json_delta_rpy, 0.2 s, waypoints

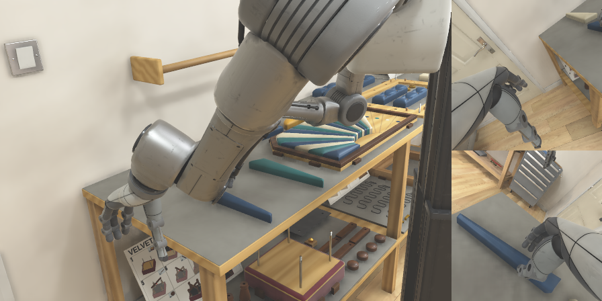R 441 -21 868, -1 -1 -100, 46 89 -1, 37, tips 14 25 134, 25 78 135, 6 79 135, -11 78 131. L 481 400 973, 0 0 -100, -91 42 0, 104, tips 9 10 133, 25 -112 135, 6 -113 135, -11 -113 131. Base. Camera 150 985 1403, 25 -89 -38, -97 -24 -7

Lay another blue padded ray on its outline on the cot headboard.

{"right": {"position": {"x": 0.5, "y": 0.1, "z": -20.3}, "rotation": {"roll": 0.1, "pitch": -0.1, "yaw": -0.1}, "grip": 0.27, "thumb": {"thumb_x": -0.1, "thumb_y": 4.8, "thumb_z": -1.0}, "index": {"index_x": 0.0, "index_y": -3.4, "index_z": -0.5}, "middle": {"middle_x": 0.0, "middle_y": -2.8, "middle_z": -0.5}, "ring": {"ring_x": 0.0, "ring_y": -3.9, "ring_z": 0.0}}, "left": {"position": {"x": 0.0, "y": -0.1, "z": 0.0}, "rotation": {"roll": 0.1, "pitch": 0.0, "yaw": 0.0}}}
